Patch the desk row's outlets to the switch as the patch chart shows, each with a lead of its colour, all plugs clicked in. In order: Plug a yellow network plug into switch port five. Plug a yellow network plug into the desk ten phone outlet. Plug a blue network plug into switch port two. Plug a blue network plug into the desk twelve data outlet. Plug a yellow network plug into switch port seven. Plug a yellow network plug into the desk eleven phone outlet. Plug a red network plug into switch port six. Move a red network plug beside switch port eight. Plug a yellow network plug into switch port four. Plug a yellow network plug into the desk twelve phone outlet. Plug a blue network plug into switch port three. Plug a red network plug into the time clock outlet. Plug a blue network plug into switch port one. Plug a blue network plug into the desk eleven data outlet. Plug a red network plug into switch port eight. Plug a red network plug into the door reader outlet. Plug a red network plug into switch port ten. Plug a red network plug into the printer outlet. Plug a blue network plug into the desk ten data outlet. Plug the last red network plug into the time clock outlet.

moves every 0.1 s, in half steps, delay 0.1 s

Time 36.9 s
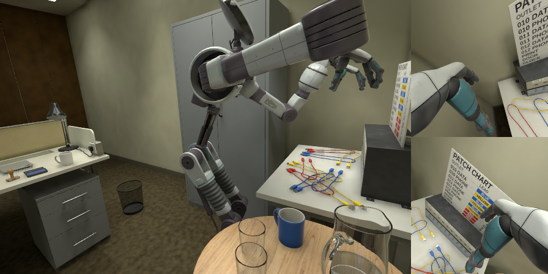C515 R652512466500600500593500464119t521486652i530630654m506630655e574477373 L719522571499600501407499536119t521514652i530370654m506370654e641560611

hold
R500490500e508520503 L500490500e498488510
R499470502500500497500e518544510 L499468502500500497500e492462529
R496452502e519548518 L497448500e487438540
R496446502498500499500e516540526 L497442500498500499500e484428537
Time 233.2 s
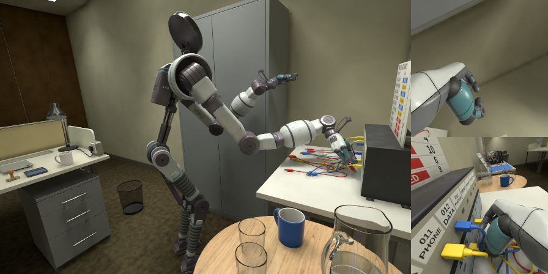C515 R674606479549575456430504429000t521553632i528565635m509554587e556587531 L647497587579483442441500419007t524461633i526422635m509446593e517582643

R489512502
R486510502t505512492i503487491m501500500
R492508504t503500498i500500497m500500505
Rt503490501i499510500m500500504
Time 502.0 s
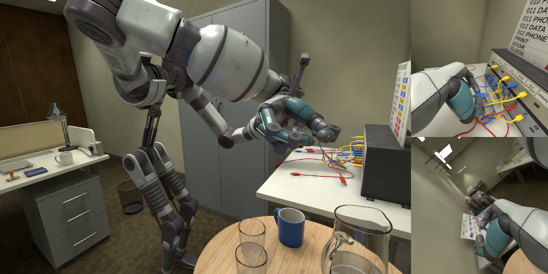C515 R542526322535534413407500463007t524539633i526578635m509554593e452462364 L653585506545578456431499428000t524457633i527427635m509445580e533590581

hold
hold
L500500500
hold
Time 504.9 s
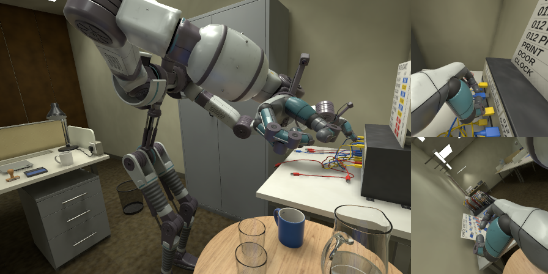C515 R542526322535534413407500463007t524539633i526578635m509554593e452462364 L689585503554579471454498411000t524457633i527427635m509445580e556569560

hold
L502502501
L503502500
L507502497
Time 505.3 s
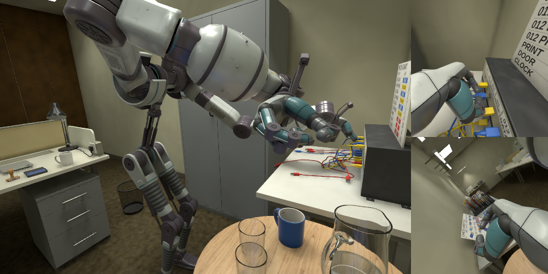C515 R542526322535534413407500463007t524539633i526578635m509554593e452462364 L689585504554579471454498411000t524457633i527427635m509445580e556569560

L509500494
L510502492
hold
L506504495
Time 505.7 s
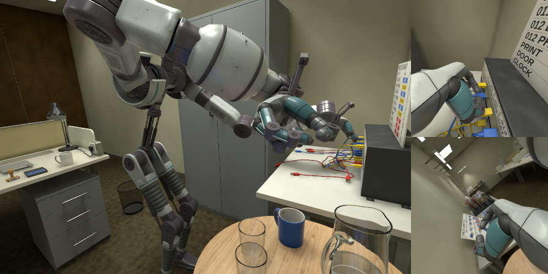C515 R542526322535534413407500463007t524539633i526578635m509554593e452462364 L690585503553579470454498411000t524457633i527427635m509445580e556568559

hold
L505504496501500498500
hold
hold
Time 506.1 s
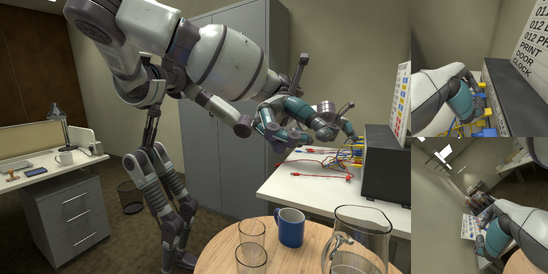C515 R542526322535534413407500463007t524539633i526578635m509554593e452462364 L690585503554579470453498412000t524457633i527427635m509445580e556568559

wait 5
L505502496500500503500
L506500495503500509500
L507500493503500509500
L509500491501500506500
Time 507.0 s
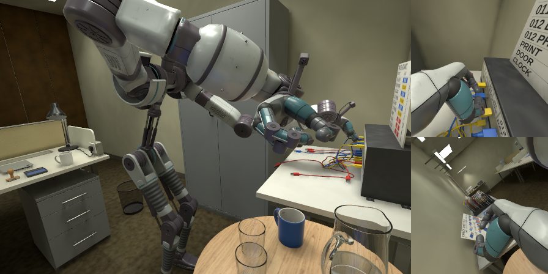C515 R542526322535534413407500463007t524539633i526578635m509554593e452462364 L691585503550581471453497412000t523457633i527427635m509445580e558566557

L509502491
L510502490
L510504490
hold
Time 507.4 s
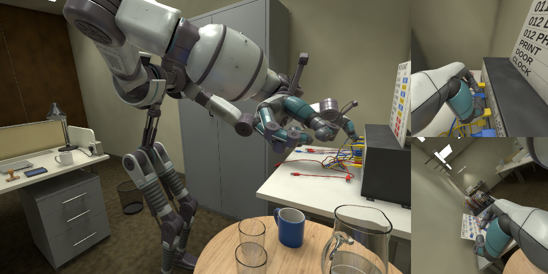C515 R542526322535534413407500463007t524539633i526578635m509554593e452462364 L691585502550582471454497411000t522456633i527427635m509445580e558565556

hold
hold
L507506490500500497500
L507508490499498492500
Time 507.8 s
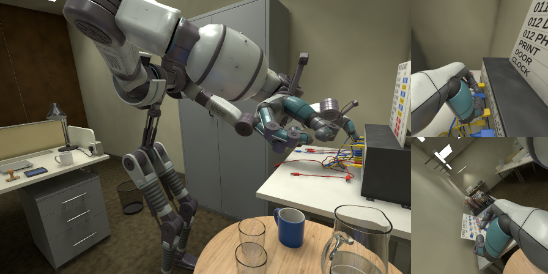C515 R542526322535534413407500463007t524539633i526578635m509554593e452462364 L691584502550582472454497411000t522456633i527427635m509445580e558565556

L507510490497498491500
L508510489497500493500
L512508486
L513508485
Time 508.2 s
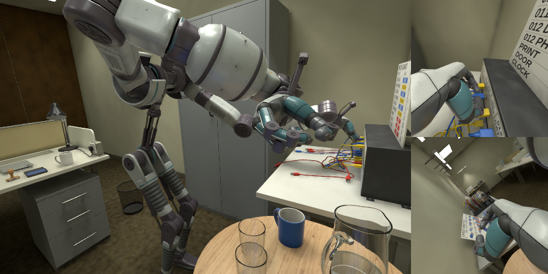C515 R541526322535534413407500463007t524539633i526578635m509554593e452462364 L692584502555578471455498411000t521456632i527427635m509445580e557567557

L513510485
hold
hold
hold
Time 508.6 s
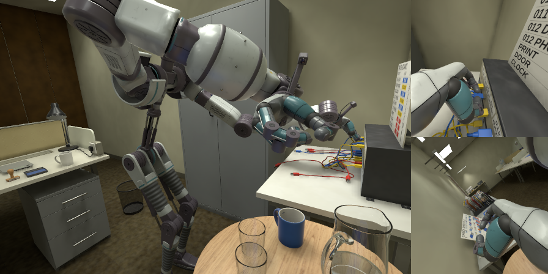C515 R541526322535534413407500463007t524539633i526578635m509554593e452462364 L692584502555578471455498411000t521456632i527427635m509445580e557566556

L511510488496500502500
L512510486493500503500
L514510483494502501500
L514512483
